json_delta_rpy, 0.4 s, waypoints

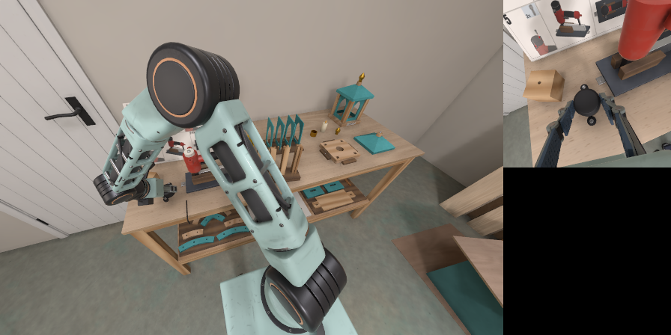R 488 329 59, 56 -9 -82, -17 -99 0, 57. Base. Camera -3 112 618, 66 -20 -72, -30 -96 0

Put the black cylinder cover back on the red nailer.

{"arm": {"position": {"x": 5.3, "y": -18.1, "z": 136.2}, "rotation": {"roll": -0.3, "pitch": 0.3, "yaw": 4.7}, "grip": 0.33}, "base": {"forward": 0.0, "left": 0.1, "turn_left": 0.0}}
